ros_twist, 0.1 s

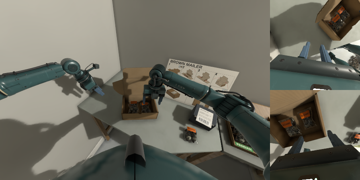R 464 -103 131, 0 0 -100, -4 -100 0, 82. L 510 209 177, 19 -35 -92, -83 -55 4, 35. Base. Head 0 43. Camera 112 0 560, 73 0 -68, 0 -100 0

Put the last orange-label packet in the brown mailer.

right_twist: {linear: {x: -0.115, y: -0.239, z: -0.007}, angular: {x: 0.00, y: 0.01, z: -0.26}}
right_gripper: {position: 0.082}
left_twist: {linear: {x: 0.000, y: 0.000, z: 0.000}, angular: {x: 0.00, y: 0.00, z: 0.00}}
left_gripper: {position: 0.035}
cmd_vel: {linear: {x: 0.000, y: 0.000}, angular: {z: 0.00}}
head: {pan: 0.00, tilt: 0.00}
